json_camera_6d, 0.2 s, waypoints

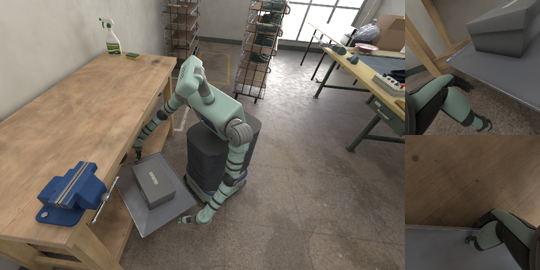R -533 227 1519, -7 98 -20, -4 19 98, 0, tips 10 34 103, 17 46 103, 5 48 104. L -119 570 1262, -20 42 89, 96 -11 27, 70, tips 13 1 104, 18 -80 105, 3 -84 105. Camera 1490, 7 -74 -67
{"right": {"position": [-0.533, 0.227, 1.519], "rotation": [-0.997, -0.072, -0.027, -0.040, 0.195, 0.980], "gripper": 0.000, "thumb": [0.010, 0.034, 0.103], "index": [0.017, 0.046, 0.103], "middle": [0.005, 0.048, 0.104]}, "left": {"position": [-0.119, 0.570, 1.262], "rotation": [-0.209, -0.902, 0.377, 0.956, -0.108, 0.272], "gripper": 0.070, "thumb": [0.013, 0.001, 0.104], "index": [0.018, -0.080, 0.105], "middle": [0.003, -0.084, 0.105]}}

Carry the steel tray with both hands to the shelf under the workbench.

{"right": {"position": [-0.535, 0.226, 1.522], "rotation": [-0.997, -0.079, -0.023, -0.037, 0.178, 0.983], "gripper": 0.000, "thumb": [0.027, 0.068, 0.082], "index": [0.017, 0.027, 0.093], "middle": [0.004, 0.033, 0.094]}, "left": {"position": [-0.089, 0.564, 1.275], "rotation": [-0.041, -0.909, 0.415, 0.996, -0.005, 0.087], "gripper": 0.060, "thumb": [0.013, -0.005, 0.104], "index": [0.018, -0.074, 0.105], "middle": [0.003, -0.079, 0.105]}}
